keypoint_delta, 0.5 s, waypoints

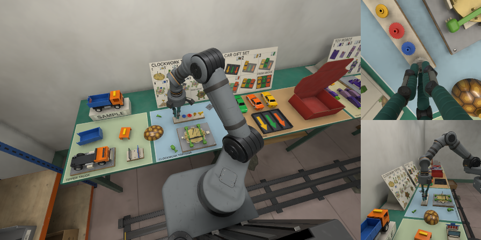R -20 715 545, 0 100 0, 40 0 -92, 9. Base. Head -13 54. Camera 767, 0 81 58, 100 0 0

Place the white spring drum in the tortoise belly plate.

R553398428502500496498500504 B500500500
